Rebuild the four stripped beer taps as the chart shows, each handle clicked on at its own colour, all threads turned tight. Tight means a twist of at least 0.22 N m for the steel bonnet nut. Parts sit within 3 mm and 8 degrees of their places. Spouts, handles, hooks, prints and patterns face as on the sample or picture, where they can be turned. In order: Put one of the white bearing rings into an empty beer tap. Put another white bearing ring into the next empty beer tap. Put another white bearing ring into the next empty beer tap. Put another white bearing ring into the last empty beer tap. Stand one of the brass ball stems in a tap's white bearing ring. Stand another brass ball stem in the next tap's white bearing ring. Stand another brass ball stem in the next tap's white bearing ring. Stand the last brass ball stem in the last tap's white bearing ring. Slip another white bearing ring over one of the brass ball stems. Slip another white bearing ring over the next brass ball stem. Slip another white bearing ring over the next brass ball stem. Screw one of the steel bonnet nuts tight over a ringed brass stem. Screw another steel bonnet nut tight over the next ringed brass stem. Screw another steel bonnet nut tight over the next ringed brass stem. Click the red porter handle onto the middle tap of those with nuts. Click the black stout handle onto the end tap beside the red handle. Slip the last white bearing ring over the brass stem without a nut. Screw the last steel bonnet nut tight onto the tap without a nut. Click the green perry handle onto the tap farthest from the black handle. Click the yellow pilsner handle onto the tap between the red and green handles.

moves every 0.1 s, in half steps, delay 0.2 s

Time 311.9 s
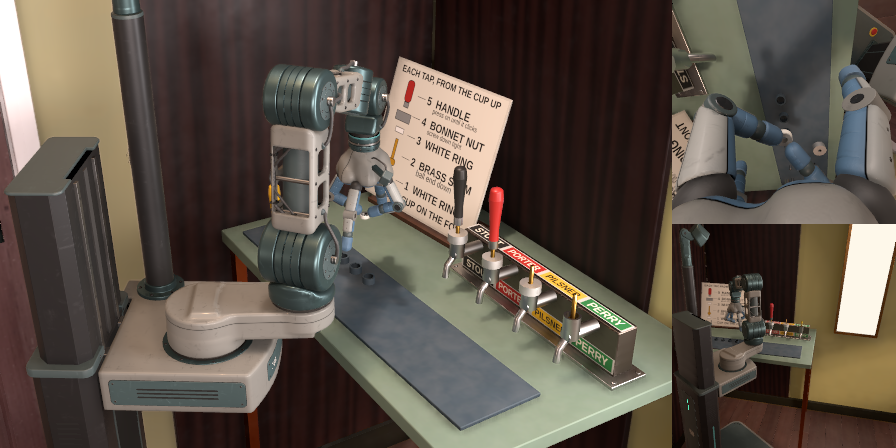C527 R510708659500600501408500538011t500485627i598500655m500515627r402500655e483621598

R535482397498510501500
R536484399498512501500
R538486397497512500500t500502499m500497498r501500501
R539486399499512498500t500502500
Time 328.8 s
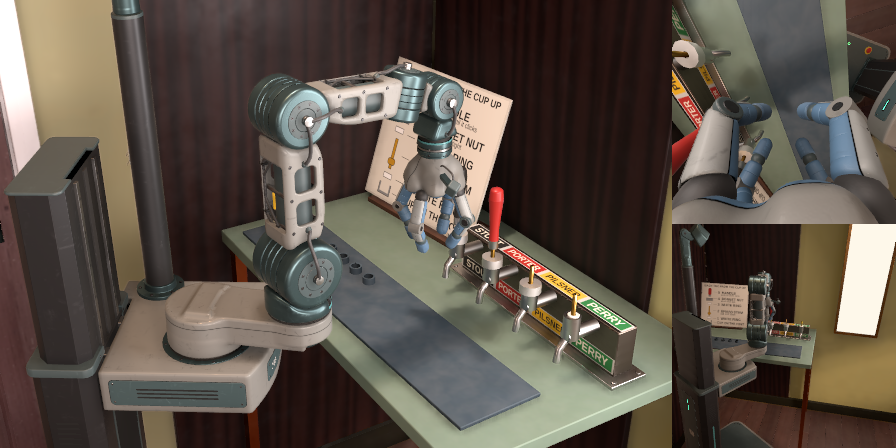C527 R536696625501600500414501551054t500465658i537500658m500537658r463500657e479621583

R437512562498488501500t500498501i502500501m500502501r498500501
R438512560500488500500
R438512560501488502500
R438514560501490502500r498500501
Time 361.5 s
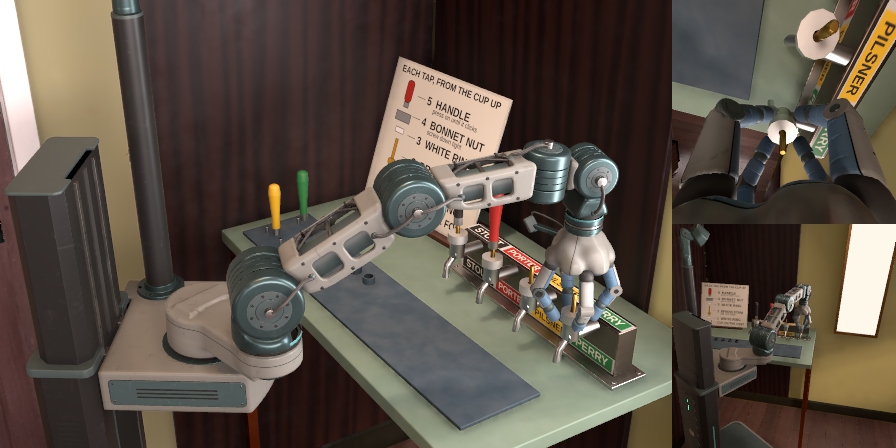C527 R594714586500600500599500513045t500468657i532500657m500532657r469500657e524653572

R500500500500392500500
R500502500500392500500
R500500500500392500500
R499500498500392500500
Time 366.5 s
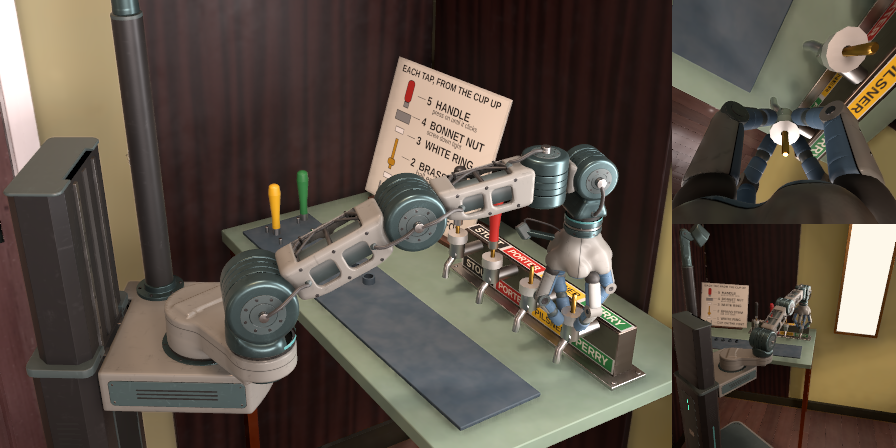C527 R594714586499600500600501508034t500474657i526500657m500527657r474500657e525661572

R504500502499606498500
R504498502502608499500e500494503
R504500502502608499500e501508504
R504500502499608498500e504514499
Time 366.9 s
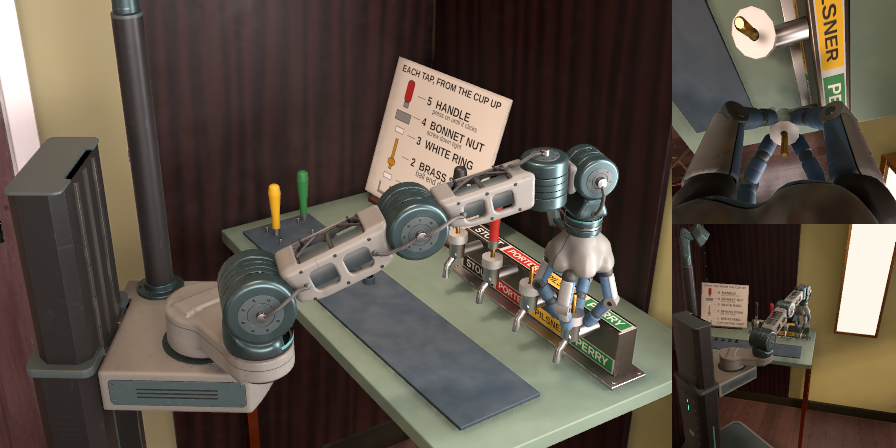C527 R594714586499600500581500441034t500474657i526500657m500527657r474500657e525662571

R503500500499608498500i486501494r516501493
R501498502500608500500e500502503
R501500502500608500500e500500503
R501500502500608500500
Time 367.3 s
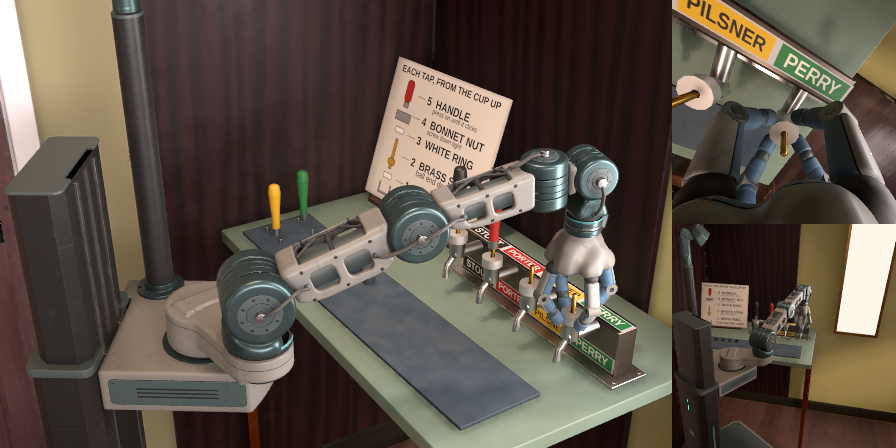C527 R594714586500600500512500401034t500475656i526500656m500527657r473500657e525663571

R501498502500608500500
R501500502499610498500
R501500502499610498500
R501500502499610498500
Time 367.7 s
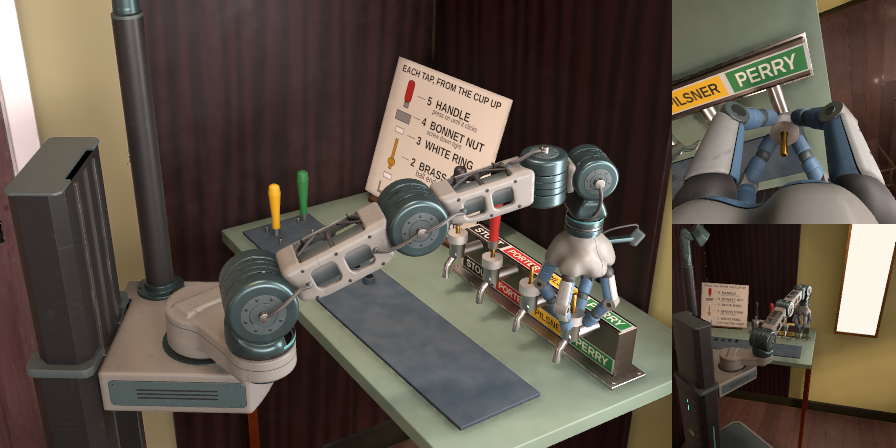C527 R594715586499600500437500423033t500475656i525500656m500527657r474500657e525661573

R501500502500610500500e514496533
R500500500500602500500e523496541
R500500503498564501500
R498500501498524501500
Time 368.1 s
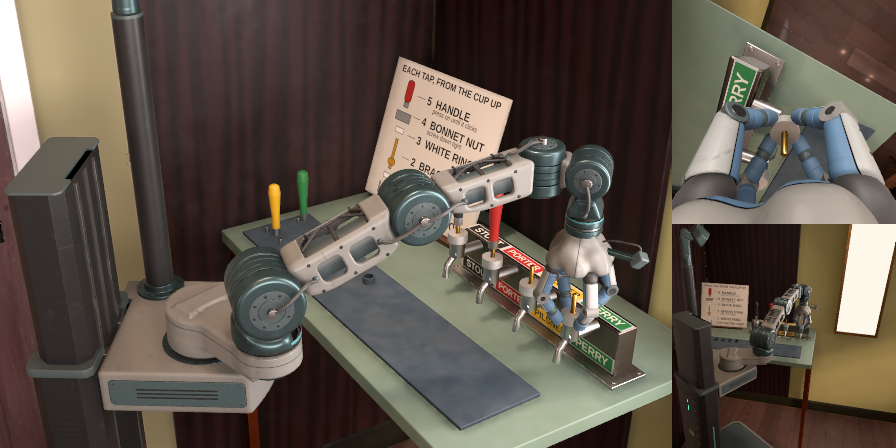C527 R595714586500600501400500492034t500476656i526500657m500528657r474500657e526659578

R498500501i484501493m500483493r514501494
hold
Rt500505498i488501495m500488495r511501496
Rt500502499i496500498m500496498r504500498
Rt500499500i501500500m500501500r499500500
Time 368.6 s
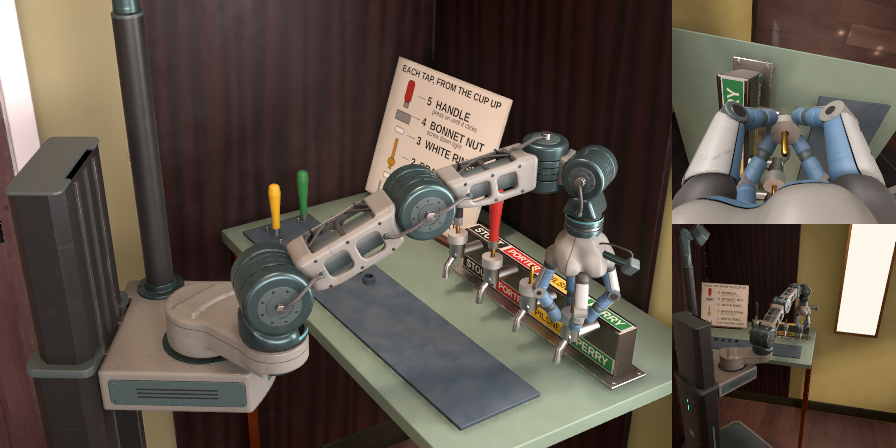C527 R594714586500600500401500511033t500476656i527500657m500527657r475500656e528659581

Rt500497500i503500500m500503500r497500500
Rt500497500i503500500m500503500r496500500
Rr497500500
hold
R500500500t500498500r498500500
R500500500500494500500t500497501i501500500m500501500r498500501
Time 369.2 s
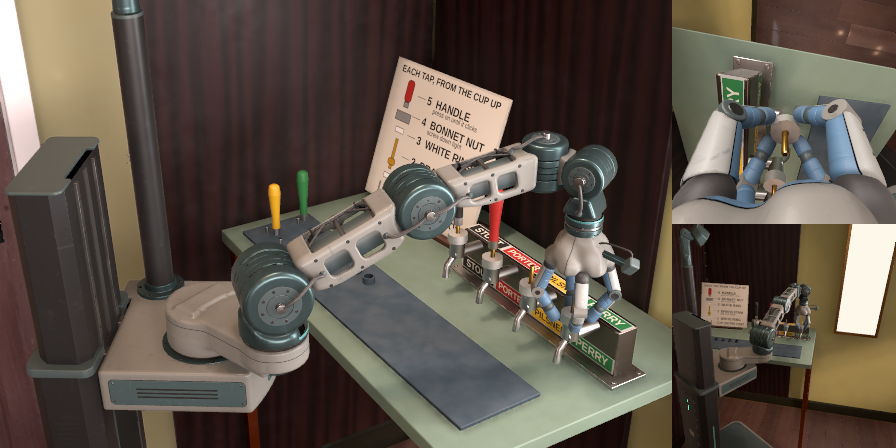C527 R594715586500600500401500511040t500472656i531500657m500531657r471500657e528658581

R500500500500456500500
R500500500500414500500t500498501r498500501
R500498500500394500500
R500498500500392500500
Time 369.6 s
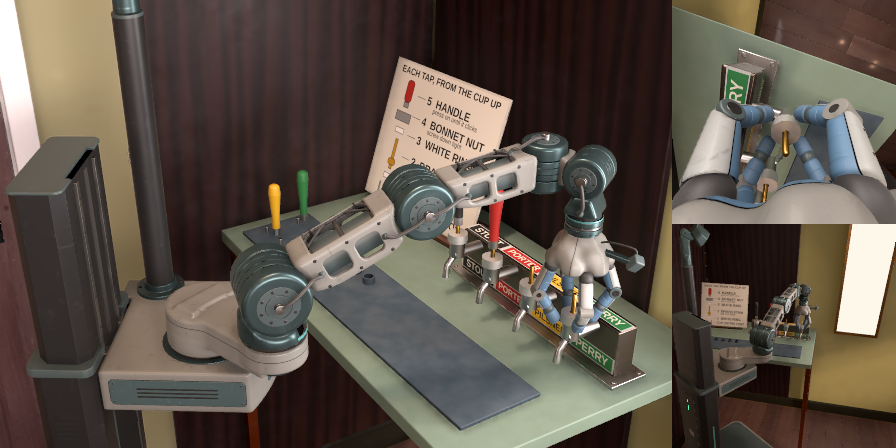C527 R594715586500600500402500479044t500469657i532500657m500532657r469500657e527658580

R500500500502392499500
R499500498502392499500
R500498497500394500500
R502498499500394500500
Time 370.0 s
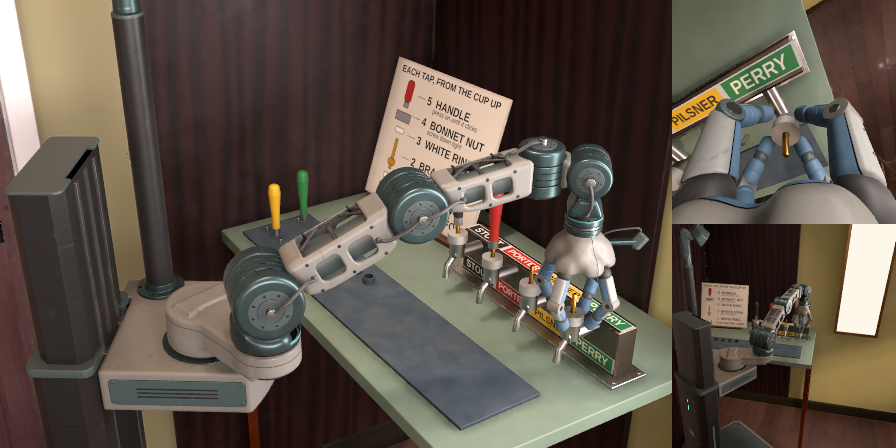C527 R594715586500600500440500420045t500468657i532500657m500532657r468500658e525658577

R503498500502392499500
R500498497501392502500
R500498500501394502500e499474496
R501502502500394500500
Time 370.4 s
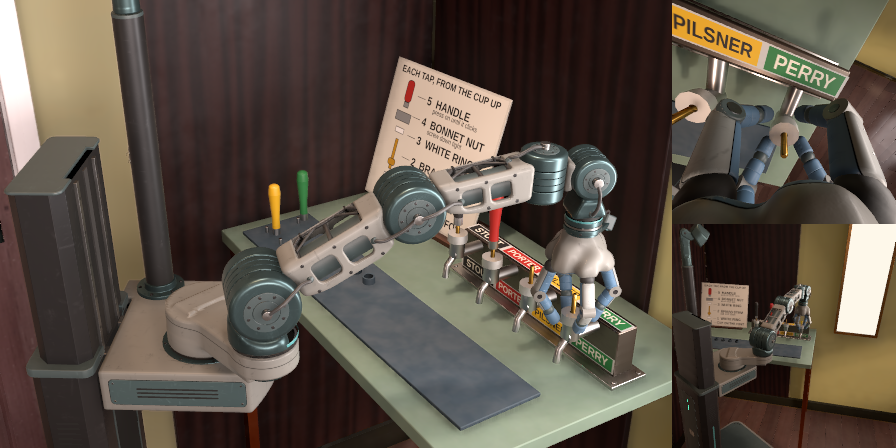C527 R594715586500600500518500402045t500468657i532500657m500532657r468500658e524656573

R498500504500392500500e495484504
R500500497500392500500
R500500497500392500500e500488503
R498500501500392500500
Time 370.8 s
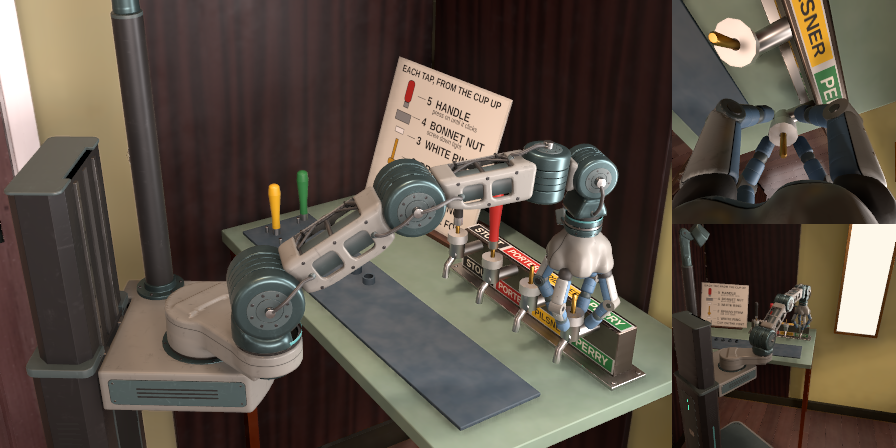C527 R594715586500600500584500445045t500468657i532500657m500532657r468500658e524653573

R498498501500392500500
R500500497500392500500
R502500499500392500500
R501500502500392500500e502512499
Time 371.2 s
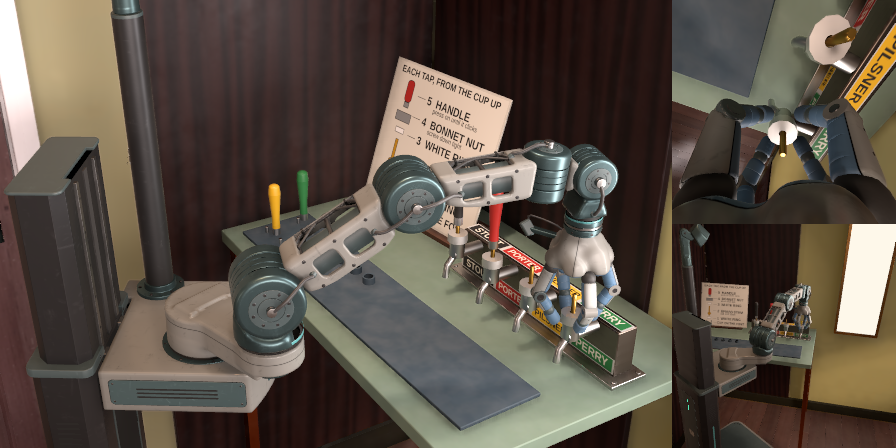C527 R594715586500600500594500533045t500468657i532500657m500532657r468500658e523651573

R501500502500392500500e503526495
R500500500500392500500e507544487
R499500498500392500500
R499500498500392500500
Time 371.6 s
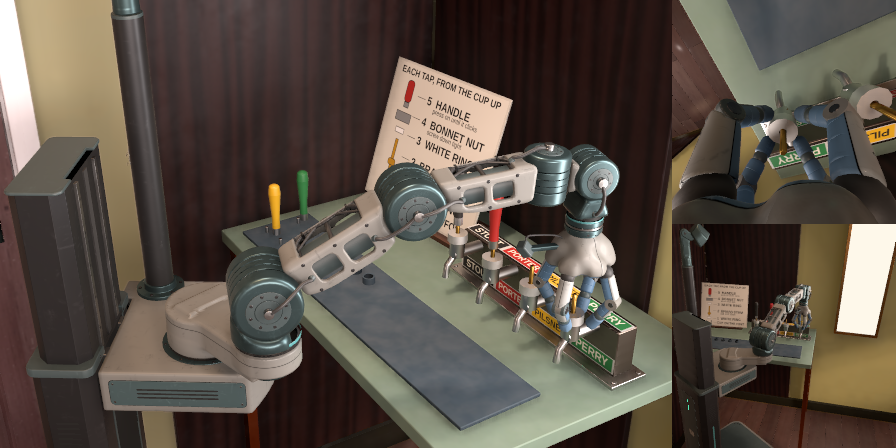C527 R595715586500600500550500587045t500468657i532500657m500532657r468500658e524654572

R498500501500392500500
R500500503500392500500
R500500500500392500500
R500502500500392500500
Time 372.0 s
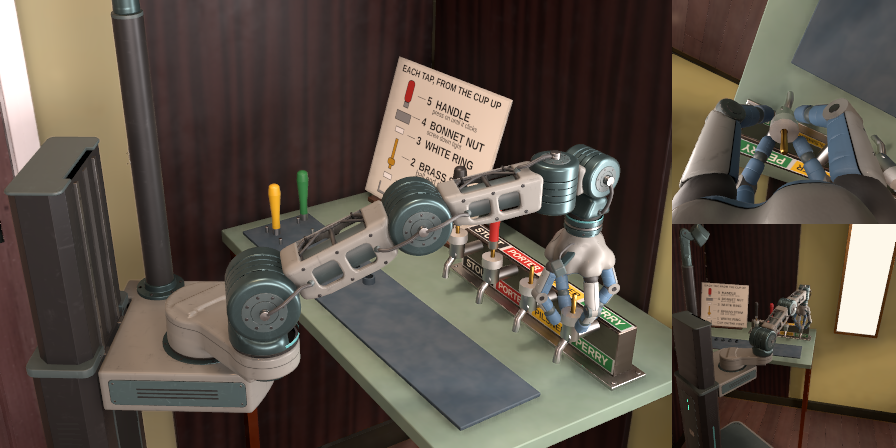C527 R594714586500600500461500592045t500468657i532500657m500532657r468500658e527659569

R500502500500394500500
R500500500501394502500
R500500500501392502500
R500500500500392500500
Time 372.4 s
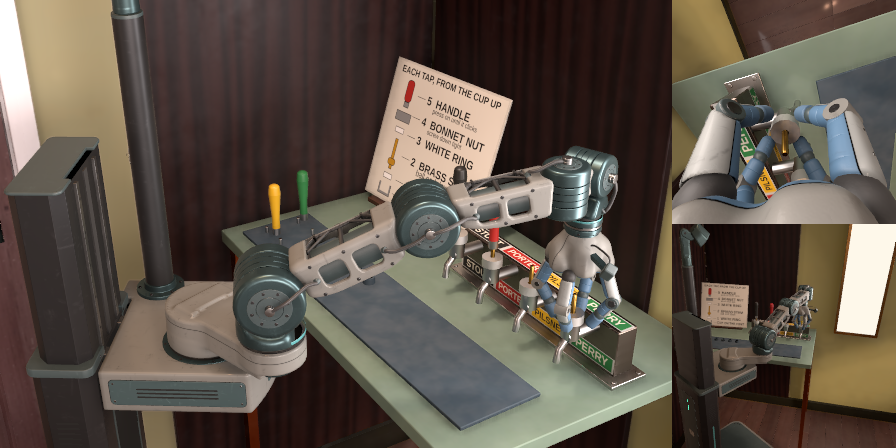C527 R594715586500600500410501544045t500468657i532500657m500532657r468500658e529659568

R500500500500394500500
R500500500500400500500
R500500500500438500500
R499500498500478500500
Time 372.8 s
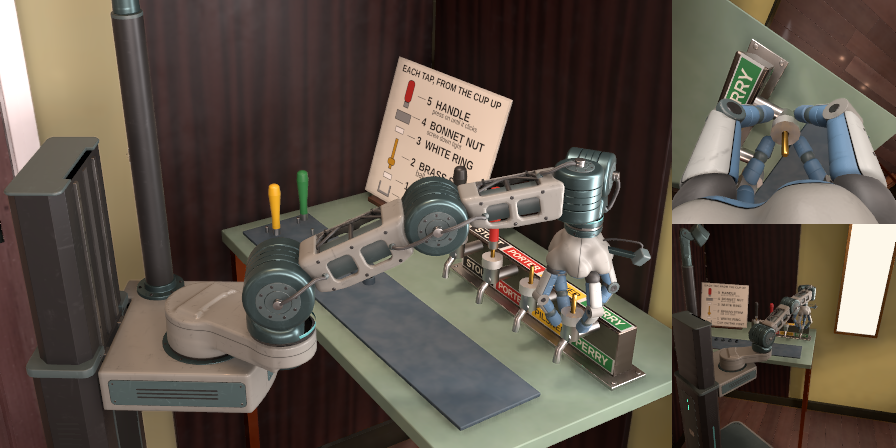C527 R595715586500600500410500457045t500468657i532500657m500532657r468500658e534659569

hold
hold
Rt500505500i496500500m500496500r505500500
hold
R500500500t500505500i496500500m500496500r505500500
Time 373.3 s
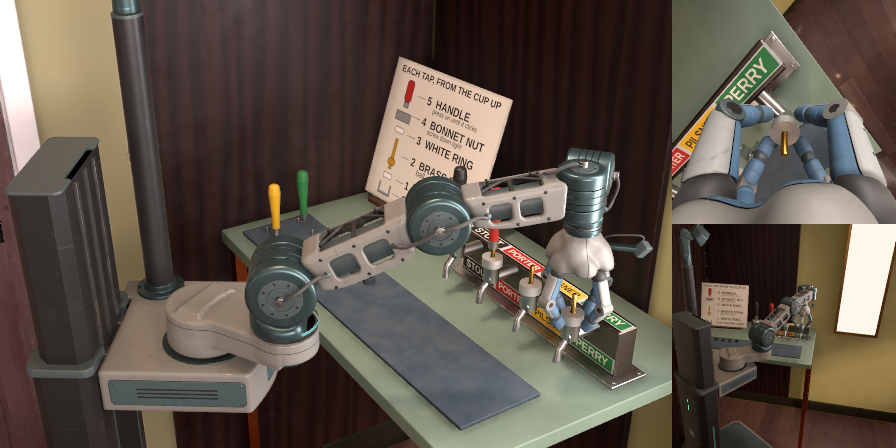C527 R594715586500600500414500448045t500468657i532500657m500532657r468500658e534659569

Rt500505500i496500500m500501500r505500500
Ri496500500m500501500r501500500
Rt500502499i496500499m500495498r505500498
Rt500506497i490500496m500487496r511500495
